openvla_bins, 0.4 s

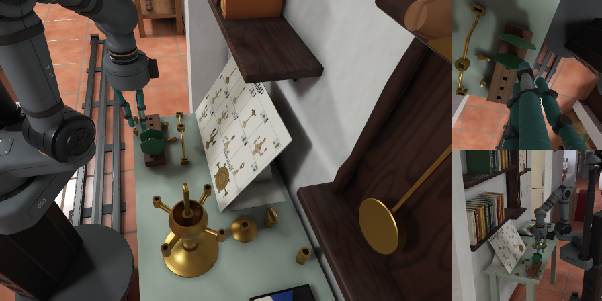R -244 -83 838, -5 67 74, -25 71 -66, 27. Base. Camera 726, 5 -66 -75

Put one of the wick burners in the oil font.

97 116 189 128 129 129 54 128 128 128
